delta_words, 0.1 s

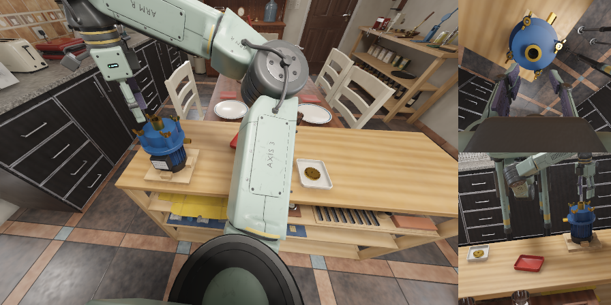R -248 223 369, 0 100 0, 46 0 -89, 56. Base. Head 5 47. Camera 490, 0 73 68, 100 0 0

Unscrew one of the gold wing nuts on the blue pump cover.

R left 6 up 1 near 7 cw 13 close 13 B500500500
